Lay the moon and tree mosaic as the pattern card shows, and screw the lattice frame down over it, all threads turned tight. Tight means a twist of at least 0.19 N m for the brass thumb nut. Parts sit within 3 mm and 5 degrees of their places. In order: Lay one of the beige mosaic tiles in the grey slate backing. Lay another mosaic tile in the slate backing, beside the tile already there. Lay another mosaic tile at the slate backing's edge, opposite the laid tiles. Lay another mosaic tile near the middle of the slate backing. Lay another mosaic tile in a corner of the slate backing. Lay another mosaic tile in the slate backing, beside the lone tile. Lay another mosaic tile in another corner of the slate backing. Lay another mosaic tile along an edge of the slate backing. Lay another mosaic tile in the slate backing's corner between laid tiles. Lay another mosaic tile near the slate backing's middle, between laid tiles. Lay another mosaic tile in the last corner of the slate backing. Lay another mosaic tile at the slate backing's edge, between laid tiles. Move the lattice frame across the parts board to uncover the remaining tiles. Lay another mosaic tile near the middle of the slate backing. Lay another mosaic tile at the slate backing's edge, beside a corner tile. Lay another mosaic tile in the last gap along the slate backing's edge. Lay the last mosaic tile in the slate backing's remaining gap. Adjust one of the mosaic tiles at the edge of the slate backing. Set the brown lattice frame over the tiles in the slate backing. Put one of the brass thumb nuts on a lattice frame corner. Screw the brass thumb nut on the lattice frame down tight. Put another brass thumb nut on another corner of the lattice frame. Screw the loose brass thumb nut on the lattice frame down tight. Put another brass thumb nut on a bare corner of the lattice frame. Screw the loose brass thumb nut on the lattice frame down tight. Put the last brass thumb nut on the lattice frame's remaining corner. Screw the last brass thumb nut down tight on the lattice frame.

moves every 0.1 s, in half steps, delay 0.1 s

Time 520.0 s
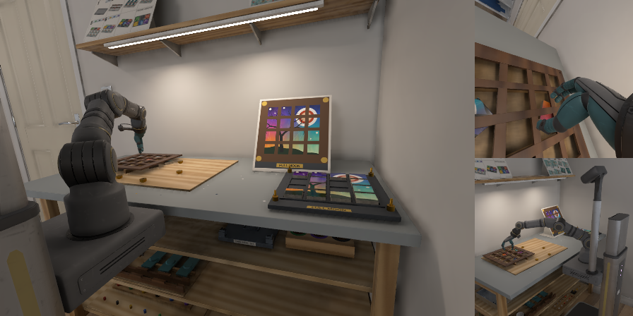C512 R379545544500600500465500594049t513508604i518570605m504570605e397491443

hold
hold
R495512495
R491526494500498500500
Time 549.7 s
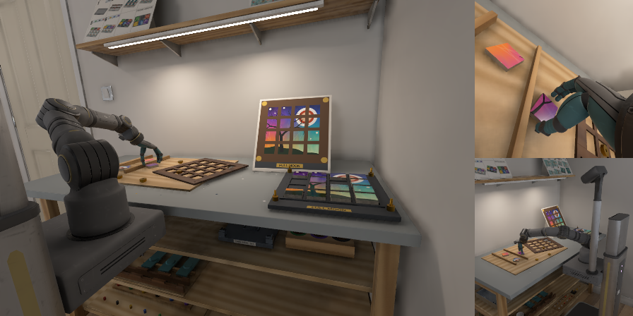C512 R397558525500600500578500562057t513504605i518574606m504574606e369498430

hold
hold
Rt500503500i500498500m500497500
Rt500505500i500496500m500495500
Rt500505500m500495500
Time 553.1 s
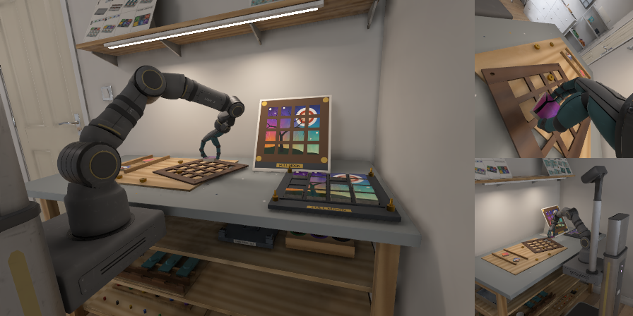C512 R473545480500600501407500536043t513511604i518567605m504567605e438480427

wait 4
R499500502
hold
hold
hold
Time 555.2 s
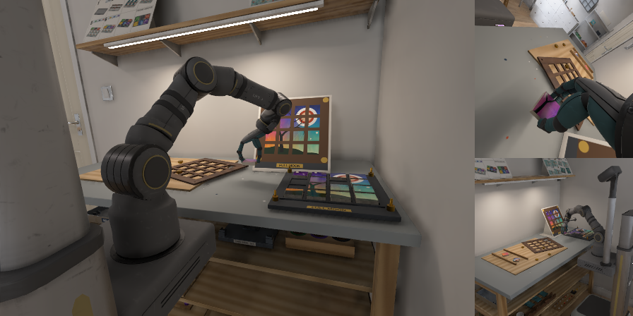C512 R520545451500600500407500537043t513511604i518567605m504567605e485480399

B489438500
B490444499
B492451499
B494460500
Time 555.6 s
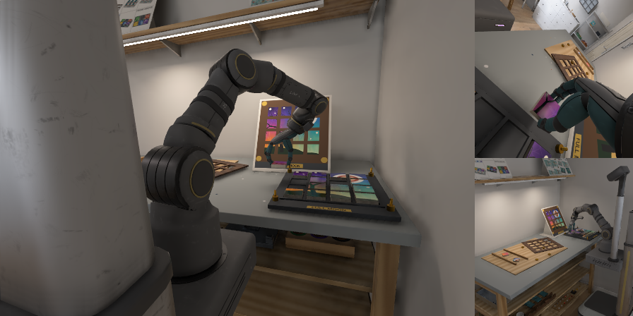C512 R539545439500600500407500537043t513511604i518567605m504567605e506480386

B495471500
B496482500
hold
hold
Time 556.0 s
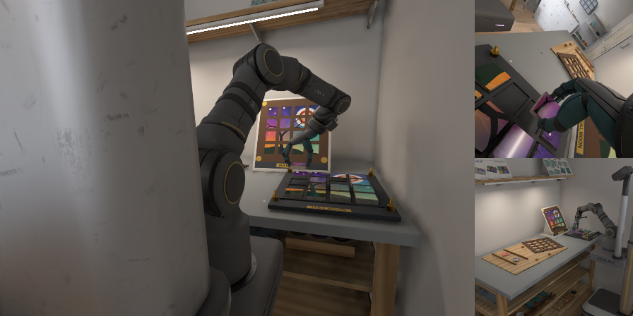C512 R548545434500600500407500537043t513511604i518567605m504567605e513480382

hold
hold
hold
R500518500500496500500
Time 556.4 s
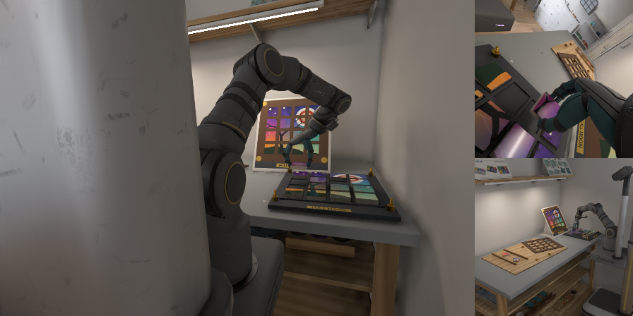C512 R548545434500600500407500537043t513511604i518567605m504567605e513480382

R498538501500492500500
R498552501
R500554500
R501544498
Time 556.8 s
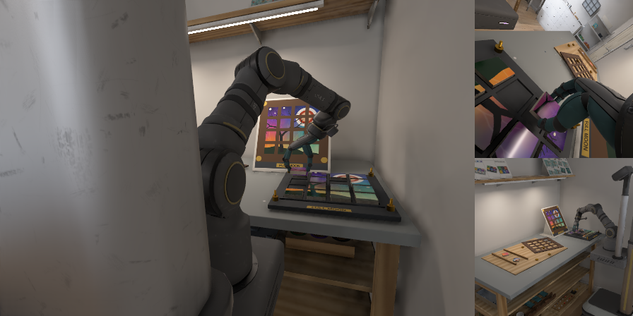C512 R547551434500600500406500533043t513511604i518567605m504567605e514482384

R500534500
R500516500
R500506500
hold
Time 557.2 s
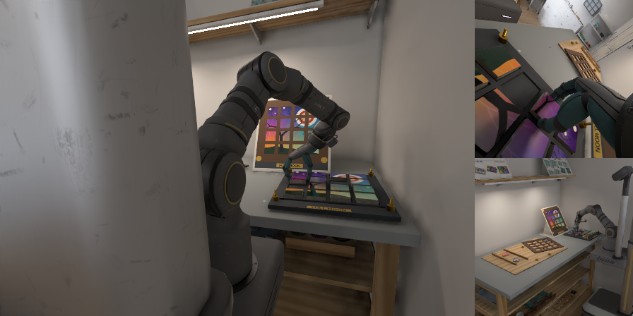C512 R547557434500600500406500533043t513511604i518567605m504567605e515483385

hold
Rt500507500i499496500m500497500
Rt500501500i500500501m500499500
Rt500499500i500501500m500501500
Rt500499500i500501500m500502500
Rt500498500i500502500m500502500
Ri500502500m500502500
hold
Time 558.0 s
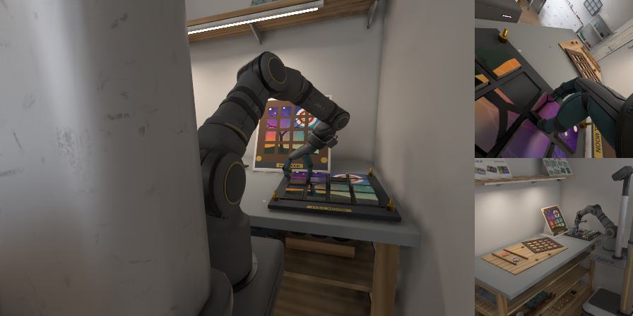C512 R547557434500600500406500533048t513509604i518570605m504570605e515483384

Rt500498500
Rm500501500
R502496501t501497500
R502482501
R502460501
R486444505500512500500t500497500
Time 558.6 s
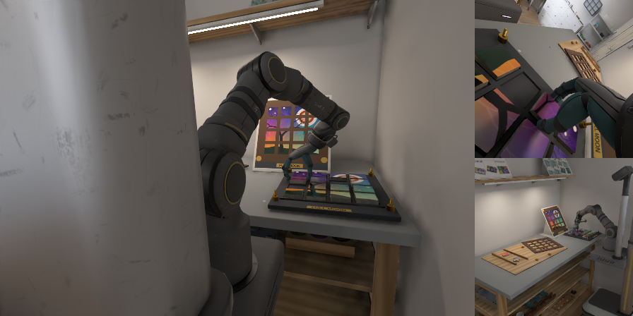C512 R547555434500600500406500533050t513508604i518570605m504570605e514483384

R460438516500532500500t500499500
R427448534500562500500t499501500
R397468551500592500500
R381486565500614500500t499502500
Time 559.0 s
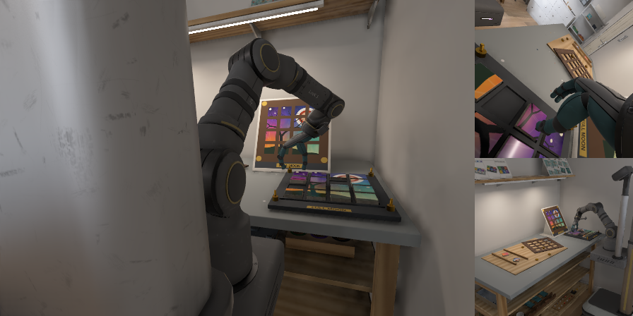C512 R537545439500600500421501561051t513507604i518570605m504570605e504472377

R382498576500626500500
R396500586502624501500t500501500
R415500593502614501500e430486483
R427498601502604501500
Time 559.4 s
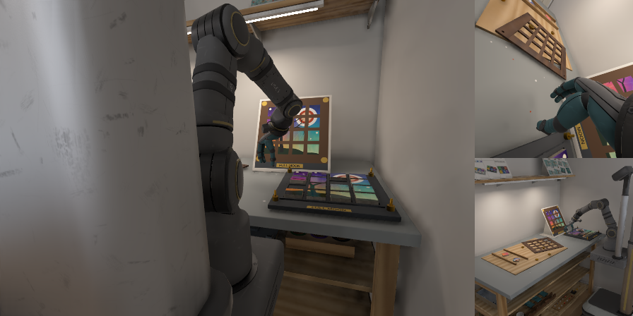C512 R520545452500600499475501597050t512508604i518570605m504570605e490465368

R434500615500600500500
R437498626502600499500
R435496636503598497500
R432492637503592495500
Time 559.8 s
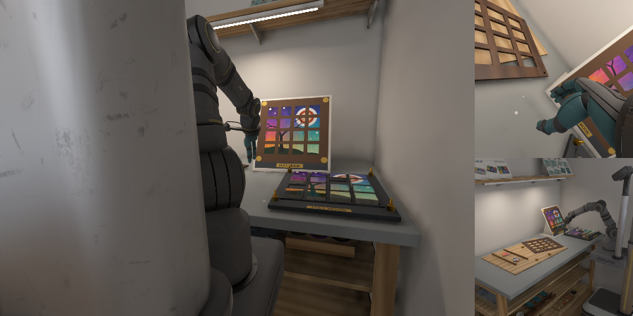C512 R509545471498600498536502593050t512508604i518570605m504570605e472474381

R437494620502576494500
R448500594501558496500
R469504554501536498500
hold
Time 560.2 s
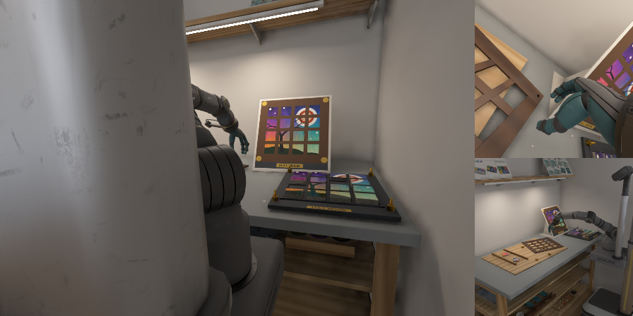C512 R498544492500600499574501567050t512508604i518570605m504570605e463495396

R498502506
hold
hold
hold
